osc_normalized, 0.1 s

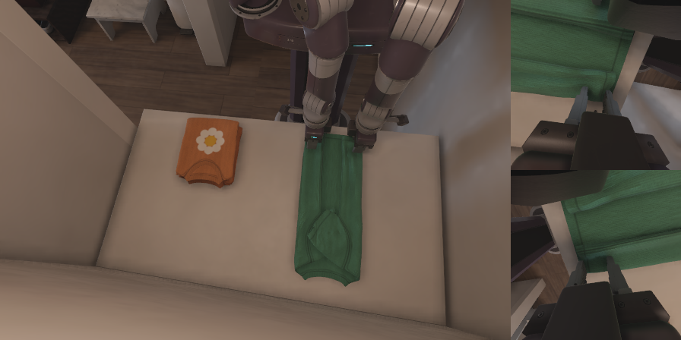R 256 -11 24, 1 1 -100, 100 1 1, 40. L 258 127 24, 0 0 -100, -100 -1 0, 30. Base. Camera 686 -37 916, -32 -14 -94, -16 98 -9

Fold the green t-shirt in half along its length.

[0.000, 0.000, 0.000, 0.000, 0.000, 0.000, 0.15, 0.000, 0.000, 0.000, 0.000, 0.000, 0.000, 0.14, 0.000, 0.000, 0.000]
